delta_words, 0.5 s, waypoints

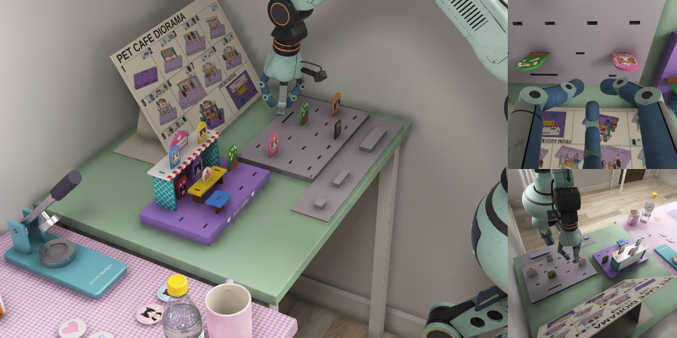R 29 876 1523, -10 99 12, -87 -3 -49, 24, tips 0 -20 147, 17 10 147, -17 10 147. Base. Camera 981, -2 57 82, 100 4 0

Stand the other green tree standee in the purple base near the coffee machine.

R right 60 down 30 away 75 tipaway 11 cw 2 tipright 7 open 1t500500500i499500499m499500500 B500500500
